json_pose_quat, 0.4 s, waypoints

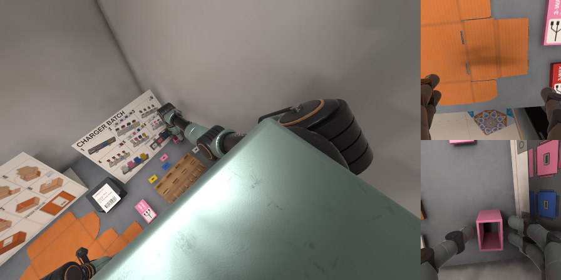R 575 -226 37, 0 0 -100, 100 5 0, 45, tips 0 -32 145, 12 30 147, -12 30 147. L 251 268 141, 0 0 -100, 0 -100 0, 126, tips 0 75 145, 12 -74 147, -12 -74 147. Base. Camera 105 -51 816, 36 -35 -87, -69 -72 0
{"right": {"position": [0.575, -0.226, 0.037], "rotation": [0.001, 0.689, 0.725, 0.000], "gripper": 0.045, "thumb": [0.000, -0.032, 0.145], "index": [0.012, 0.030, 0.147], "middle": [-0.012, 0.030, 0.147]}, "left": {"position": [0.251, 0.268, 0.141], "rotation": [0.001, -1.000, 0.000, 0.001], "gripper": 0.126, "thumb": [0.000, 0.075, 0.145], "index": [0.012, -0.074, 0.147], "middle": [-0.012, -0.074, 0.147]}, "base": [0.000, 0.000, 0.000]}

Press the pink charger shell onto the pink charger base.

{"right": {"gripper": 0.034, "thumb": [0.000, -0.024, 0.145], "index": [0.012, 0.021, 0.147], "middle": [-0.012, 0.021, 0.147]}, "left": {"rotation": [0.001, -1.000, 0.000, 0.002]}}
